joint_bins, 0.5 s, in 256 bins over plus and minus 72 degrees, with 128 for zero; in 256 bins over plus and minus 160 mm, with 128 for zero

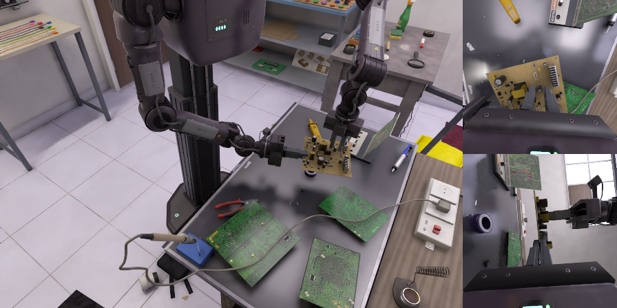R joints 0 5 -80 62 47 25 114, 346 154 135, 78 62 2, -2 -1 100, 2. L joints 75 55 -108 105 -62 -16 67, 400 249 162, 1 0 -100, 94 34 1, 18. Torso joints 812. Base. Camera 769 -493 847, -57 44 -70, 61 79 0

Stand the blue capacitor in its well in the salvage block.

128 128 128 128 128 128 128 0 128 127 128 127 129 128 127 30 128 128 128 128
